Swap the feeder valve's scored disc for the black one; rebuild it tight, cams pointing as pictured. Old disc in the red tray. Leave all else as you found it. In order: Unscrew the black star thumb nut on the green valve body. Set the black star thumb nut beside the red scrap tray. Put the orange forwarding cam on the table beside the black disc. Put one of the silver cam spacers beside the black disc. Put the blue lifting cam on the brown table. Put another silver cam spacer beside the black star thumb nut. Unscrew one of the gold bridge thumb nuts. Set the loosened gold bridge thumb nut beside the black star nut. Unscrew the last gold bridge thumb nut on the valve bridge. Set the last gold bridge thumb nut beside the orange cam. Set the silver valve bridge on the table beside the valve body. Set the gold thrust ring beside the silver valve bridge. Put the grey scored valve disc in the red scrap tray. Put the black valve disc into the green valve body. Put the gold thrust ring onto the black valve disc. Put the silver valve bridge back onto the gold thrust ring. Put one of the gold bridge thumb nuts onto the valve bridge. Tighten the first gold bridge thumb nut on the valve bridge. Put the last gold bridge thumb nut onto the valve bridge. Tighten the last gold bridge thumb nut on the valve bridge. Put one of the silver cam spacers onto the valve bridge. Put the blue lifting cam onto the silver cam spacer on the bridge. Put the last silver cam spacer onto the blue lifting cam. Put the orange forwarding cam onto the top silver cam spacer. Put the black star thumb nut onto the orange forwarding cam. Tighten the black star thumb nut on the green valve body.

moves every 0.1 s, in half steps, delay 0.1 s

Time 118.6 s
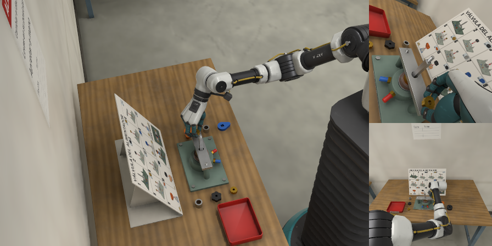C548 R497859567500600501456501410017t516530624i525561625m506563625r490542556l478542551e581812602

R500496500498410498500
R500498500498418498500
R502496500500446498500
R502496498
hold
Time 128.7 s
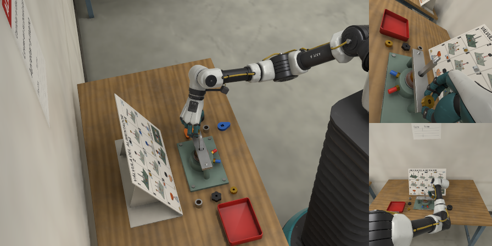C548 R496858568499600501481500402017t516531623i524564625m505562624r489543556l478542551e575809597

R502496498500436498500t500527490m501489496
R504496497500466500500
hold
hold
Rt501526490m499490496
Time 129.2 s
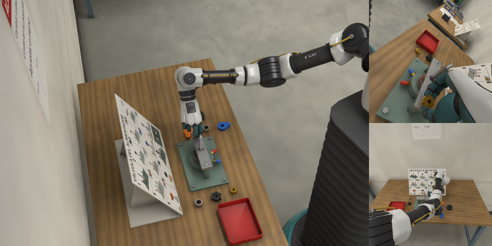C548 R496858568500600500518500402018t514530624i524564625m507563625r489543556l478542551e567804588

R504496497t501513496i499493498m500495498
R504496497500506500500t501500500i500501500m501500500
R502496498500532500500t501498500i500503500m500502500
R502496500500562500500t500497500i500505500m500504500
R504496501500584500500t500493500i500509500m499509500r500499502l500499502
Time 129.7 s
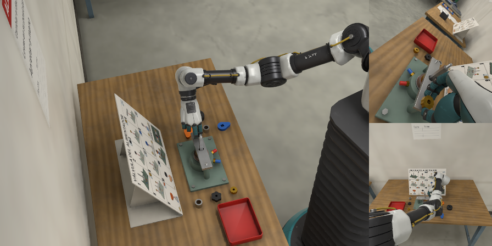C548 R496858568500600500504500400022t515527624i524565625m507564625r489543556l478542551e573808594

R506496499500592500500t500492500i500506500r500499504l500499503
R506496497498596500500t501494500m500505500r501497505l500499503
R504496497498596502500t500499500r500499506l501498505
R504496497498596502500r500500504l501499503
R503496495500598500500r500500504l500500503
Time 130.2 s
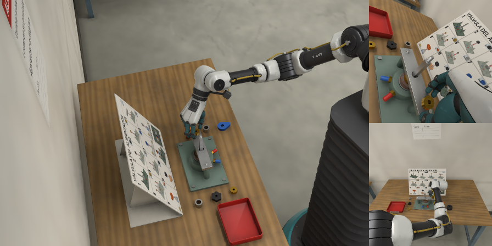C548 R496858568500600500431500427037t515520624i524572625m507572625r490540562l478540556e590817606

R502498498500600500500l500500502
R500498498500606500500r500500502
R502500500502612500500r500500502
R502498498502616500500r500500501l501500501
R502498498502618500500
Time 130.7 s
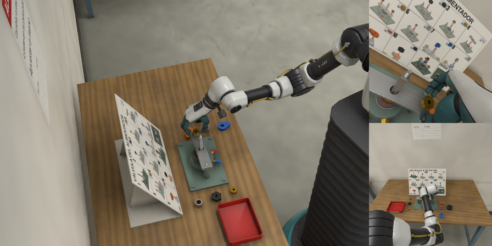C548 R496858568500600499400500508036t515521624i524572625m507572625r490540566l478540558e595828588

R500498498502618500500
R502498498504616497500l500499501
R502498498502618498500
R504498497502616498500
R504496499502604498500
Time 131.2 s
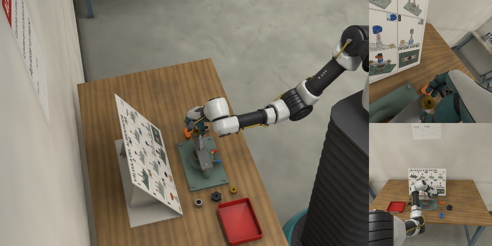C548 R496858567499600499454501589036t515521624i524572625m507572625r490540566l478539560e584823563

R504494499502588498500t500504500i500496500m500496500
R504494499502556498500t500511500i500489500m500489500
Rt500511500i500489500m500489500
Rt501506499i499498499m500498499
R504496499500496500500t502514495i498496498m499496497r500500497l501501498
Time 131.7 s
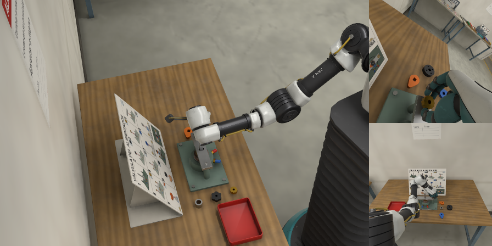C548 R496858567500600500504500600021t515528625i524564625m507564626r490540566l478539560e575815556

R504496499500472500500t503526490i498491496m499490495
R502496500500442500500t503528489i498488496m499488495r500500497l501501497
R502494502500412500500t502527490i498486496m500487495r500500497l501500497
R502494502500394502500r500500497
R502494502500384502500r500500497l500500498
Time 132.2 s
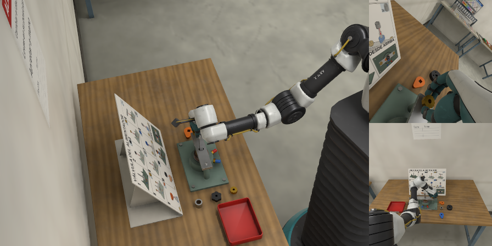C548 R496858567501600500461501592018t516530624i523564624m506564624r490540562l479540556e586825564

R502496500500382502500t501528489r500500497l500500498
R502496500500384500500
R502496500500384500500i499488496r500501497l500501498
R502496500500384502500
R502496500498384502500
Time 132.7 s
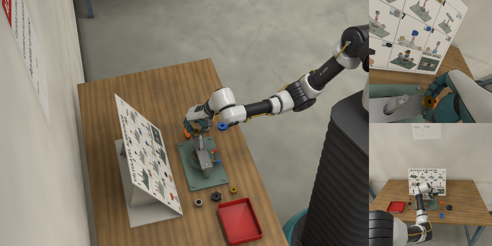C548 R496858568501600500402501518018t516530624i523563625m507564624r490540558l479540553e595828590

R502496500498388500500m499488495r500501499l500501498
R500496498498394500500
R500496498500398500500
R500496498498402500500t501528489r499501499
R500496498498404498500
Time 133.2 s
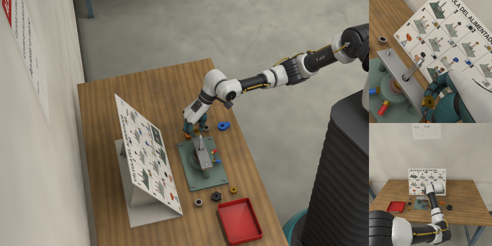C548 R497858568500600501427501431018t515530624i524563625m506564624r490542557l478542551e588816606

R500496500500404498500
R500496498500402498500
R500496498498406498500
R500496498498416498500
R501496496500444500500
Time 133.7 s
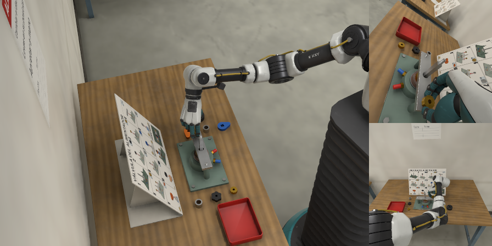C548 R496858568500600500499500400018t515530624i524563625m506564624r490542556l478542551e571806592

R503496495500472500500
hold
hold
Rt501524491i498490497m499489496r500501500
R501496496500506500500t500510497i499496499m500495498
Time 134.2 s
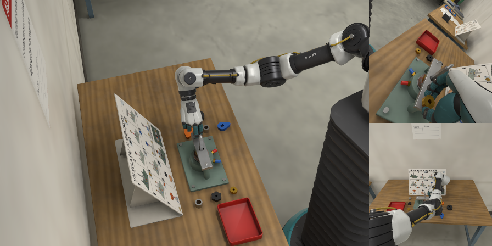C548 R496858568500600500518500402018t515530624i524563625m506564624r490542556l478542551e567804588

R502496498500532500500t500499500i500501500m500501500r500499500
R502496498500560500500t500497500i500503500m500503500r500499500
R502496498500584500500t500496500i500505500m500505500
R504496497498594500500t500493500i500508500m500508500r500500503l500499503
R506496497498598500500t500493500i500508500m500505500r500499504
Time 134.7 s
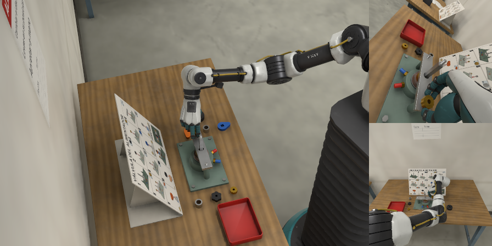C548 R496858568500600501475501403026t515526624i524567625m506568625r490542556l478542551e580812602

R506496497498598500500t500496500i500504500r500499507l501498506
R503496495498598500500
R501496496498596502500m500500501r500499504l500500503
R502498498500598502500r500500502l500500502
R502498498502604500500r500500502l500500502
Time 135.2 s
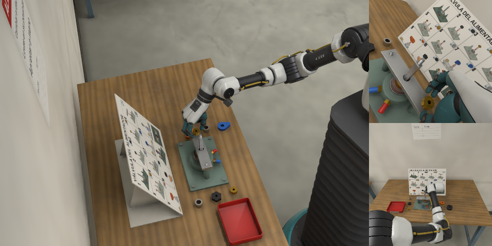C548 R496858568500600499411500454036t515521624i524573625m506572625r490540564l478540557e594821603

R502500500502608500500r500500502l501499502
R502498498502610500500
R502498498502610500500
R502498498502612500500
R502500498502612498500
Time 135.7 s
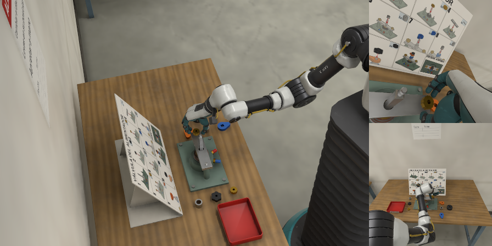C548 R496858568499600499410500543036t515521624i524573625m506572626r490540566l479539559e593829577

R502498498502610498500
R502496498502606498500
R504496497502594498500
R504496499502578498500t500507501i500493501m500491500
R506496499502544498500t500511501i500489501m500488500
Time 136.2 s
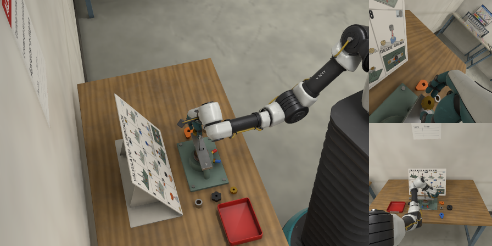C548 R496858567499600499477500597036t515521624i524573625m506572626r490540566l479539559e580820559

R504496499t500511500i500489500m500494499
Rt500506500m500495500
R504496499500490500500t501508498i499497499m500495498r500500499
R504496499500464500500t502518494i498492497m499489496r500500497l500500498
R504498499500436500500t502520493i498491497m499489495l501500497
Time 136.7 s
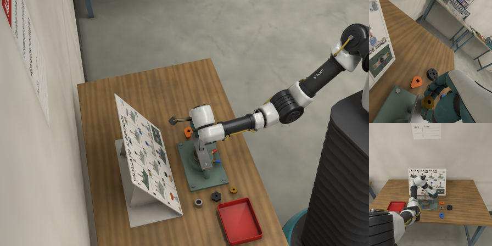C548 R496858567500600500484500599020t515528625i524564626m507564626r490540566l479539559e580820559

R502496500500410500500t501520493i499489497m499488495r500500497
R504496499500396500500t500521493i499489497r500500497l501501497
R504496499500390502500t500526491i498487496m500486495r500500497
R502496500500390502500t501529489i497486495m500485494r500500497l500500498
R502496500500388500500t501530488i497485495m499484493r500500497l500500498
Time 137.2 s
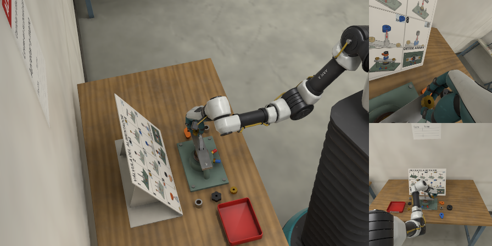C548 R496858568500600500418500557018t516529625i524563626m506563626r490540561l479540555e593829578

R502496500500388500500t501529489i498487495m499485493l500500498
R502496500498388500500t500527490m499486494r500501497l500501498
R502496500498392500500t500526491i499488496m500487494
R502496500498398500500t500524491i499489496l500501499
R502496500498400500500t500523492i498490497m500488495r500501499l500501499
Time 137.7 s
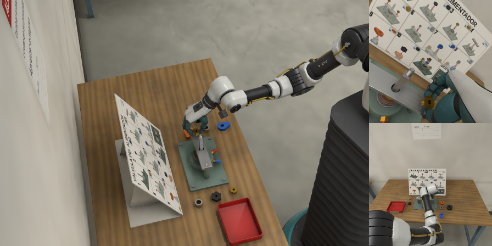C548 R496858568500600501406500466018t516529625i524562625m506562626r490541557l479540552e593821603

R502496500500402498500t499523492
R502496500500404498500t499522492i498491497r499501499l500501499
R500498500500404498500t499522493r499501499
R500498500498402498500r499502499
R500498500498404498500
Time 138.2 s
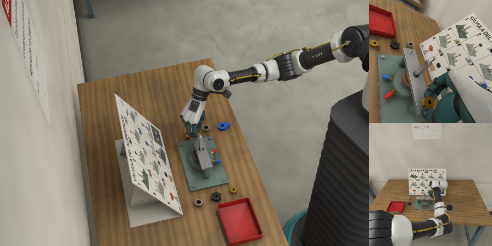C548 R496858568500600501463501407018t515529625i524562625m507563626r490542556l478542551e580811601

R500498500500412498500
R502494498500432498500
R504486497500462498500
R504478497
R504474497
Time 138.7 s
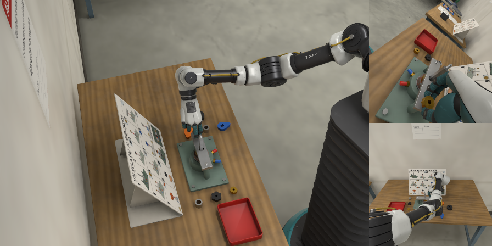C548 R496857568500600500518500402018t514529625i524562625m507563626r489543556l478542551e568804589

R504476499
R504486499t503519494i499494498m499488495
Rt503515496i499496499m499490496
R504494497t503516496i499495499
Rt502519494i499494498m499489495
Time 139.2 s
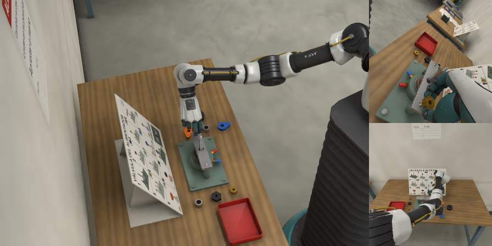C548 R496854568500600500518500402019t514529625i524562625m506563626r489543556l478542551e567803589

Rt502521493i499492497m500488494
hold
Rt502522493m500487495
R502494502500504500500t503525491i498491497m499486494
R499494508500510500500t503526490i498490497m499485493
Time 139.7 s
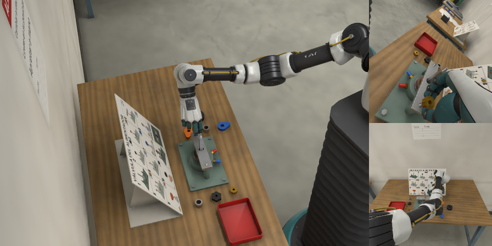C548 R496854567500600500518500402018t514529625i524562625m507563626r489543556l478542551e568804590

R493492519500522500500t503525491
R487490532500536502500
R481488544500550502500
R476490554500558500500
R475494559500564500500t504523492i498491497
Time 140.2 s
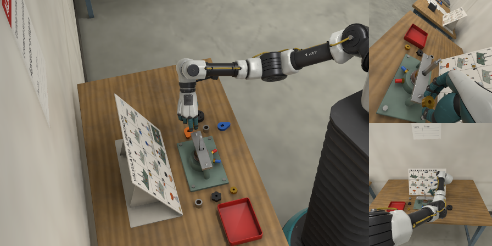C548 R492853575500600500490500401018t514530624i524561625m507563626r489543556l478542551e572804599

R473498559500568502500
R473502557500568502500m498486494
R473506557500568502500
R473512557500568502500
R474520555500566502500
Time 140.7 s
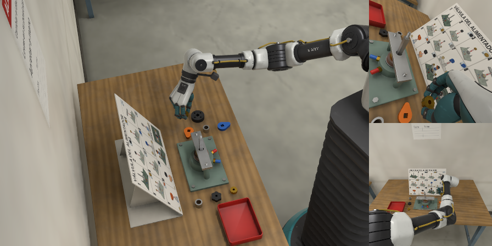C548 R485854590500600500436500423018t515529624i524562625m506563626r489543556l478542551e578804610

R476526552500566502500
R479534548500566500500
R482544541500568500500
R485552535502568500500
R489556522502566502500
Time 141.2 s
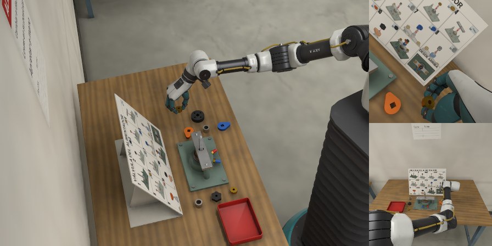C548 R478863602500600499404500470018t515529624i524562625m506563626r489543556l478542551e581809607

R494558513502564502500
R499558504502550500500
R502556500502528500500
R504550497502512500500
R506536497
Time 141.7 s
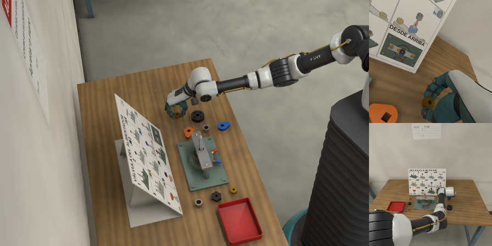C548 R477878605500600499401500511018t515529624i524562625m506563626r489543556l478542551e580815595

R504520497
Rt501518494i499494498m500488495
Rt501517495m500489496
hold
Rt501518494m499489495
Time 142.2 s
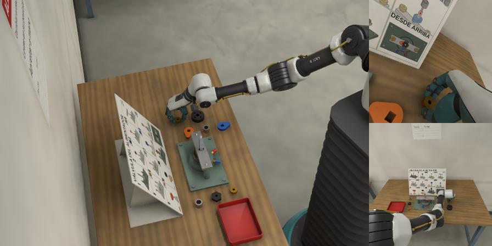C548 R477882605500600500401500512019t515529625i524562625m507563626r489543556l478542551e579815593

Rt501515496i499495499m499491496
Rt500506499i499498500m500496499
Rt500499500i500501500m500501500
Rt500497500i500503500m501503500
R504496499t500495500i500505500m500505500
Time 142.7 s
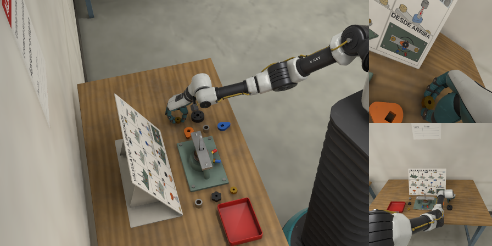C548 R477882605500600500401500511022t515527625i524564625m507565626r489543556l478542551e579815593

R504486499t500489500i500512500m500512500r500499502l500499501
R504470499t500497500i500505500m500505500r500498506l501498505
R504444497500498502500t500490500i500512500m500512500r500499504l500499504
R505424493498494500500m500507500r501497504l501498504
R512408476498490500500r501498504l501499504
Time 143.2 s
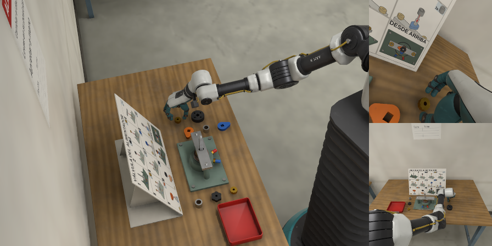C548 R477873605500600500401500510047t515516625i524578626m507579626r490541561l478540555e582815599

R520402458496486501500l501499504
R531408438496484501500r500500502
R537418425496484499500r500500502
R539430415496484499500l500500501
R540438409494484499500r500501501
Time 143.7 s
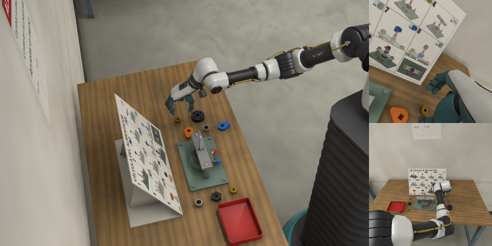C548 R484853590499600497400499497052t515513625i524580626m507580626r491539565l479539559e587814608

R542448404494482499500r499501501
R545456402495482497500
R545462400496484499500
R543468400496484499500
R539480411496486499500
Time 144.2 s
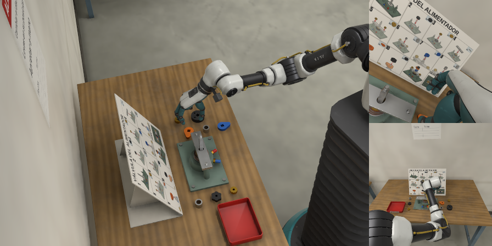C548 R495842566501600493401500483052t515513625i524580626m507580626r490540566l479539560e590820601

R533490426496488499500
R522508450498492498500
R514528471
R506554489
R504572497
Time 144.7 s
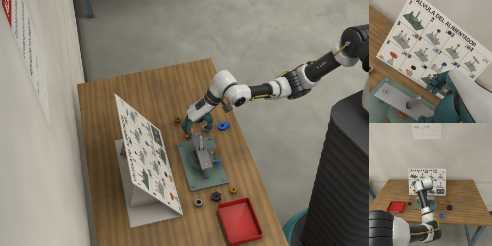C548 R500847554502600492403500477052t515513625i524580626m507580626r490540566l479539560e593825592

R502574500
R502564500
R502544498
R502526500
R502512498
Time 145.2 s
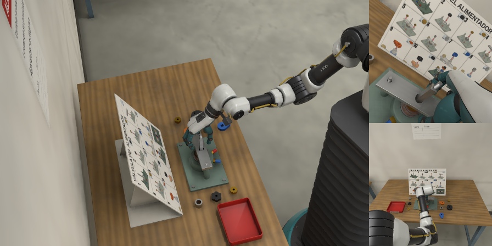C548 R499862554502600492403500477052t515513625i524580626m507580626r490540566l479539560e597828589

hold
hold
hold
R502496500500498500500t500511500i499489500m500488500
Rt500512500i499488500m500487500
Rt500512500i500489500m500492500
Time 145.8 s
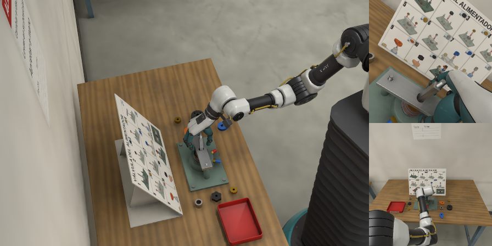C548 R499862554502600492403500477038t515520625i524573626m507572626r490540566l479539560e597829589

Rt501508498i500497499m499497498r500500499l500500499
Rt502522494i499491497m499490495r500500497l500500498
R502496500t503534488i498484495m499484493l501500497
R500490500496500501500t503534487i498483495m499483493r500500497
R500484500494500499500t504534487i498482495r500500497l501501497
R502480500494500499500
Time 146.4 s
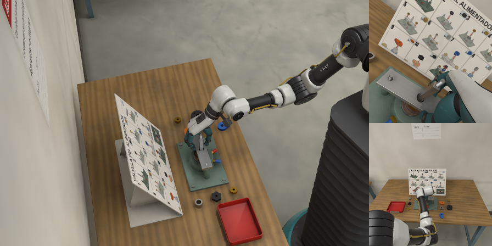C548 R499862555502600490403500476034t515523624i524572625m506572625r490540563l479539557e597828591

R502476500494502499500r500500497l500500498
R502460500r500501497l500500498
R502444500498500500500t503532488i498483495m500484494l500501498
R502432500t503531489i498484495r500501497l500501498
R502428498t503530490i498484496m500485495r500501498l500501498
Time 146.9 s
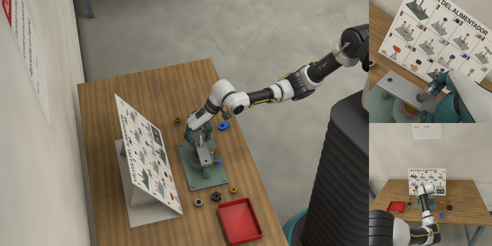C548 R499854555503599487403500477034t515523624i524572625m506571625r490541558l478540553e594825594

R502426498
R502428498
R502442498t502530490m500486495r500501499l500501499
R502458500
R504476497
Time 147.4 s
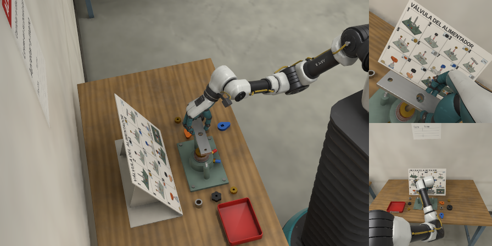C548 R499838555503599487403500477034t515522624i523572625m507571625r490542556l478542551e589821597

hold
R502494498
Rt503529491i499485496r500501500
hold
R508490501
R519484503
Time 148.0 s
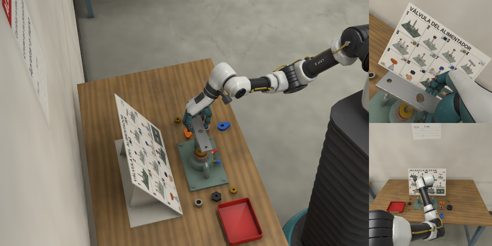C548 R499837554503599487403500477034t514522624i524571625m507571625r490543556l478542551e589821597

R533486507498500500500t503528491i498486496m499487496
R548498509
R563518512
R575542514t503530490i498485496m499486495
R584564517
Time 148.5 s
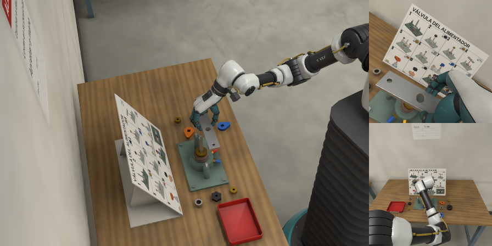C548 R510838557503599486403500477034t514522624i524571625m507572625r490543556l478542551e598820611

R586576517
R581584515
R573592513498500498500t504531490i498484496m499485495
R558598511
R542604510
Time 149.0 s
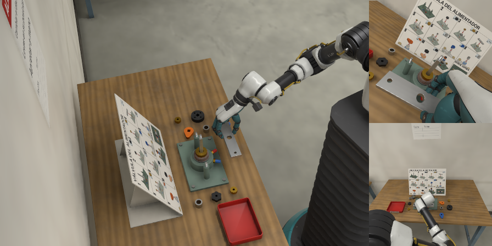C548 R529859561503599486403500477034t514522624i523571625m506571625r490543556l478542551e620821619

R525596504
R512584500
R504560497
R500538498
R500518498
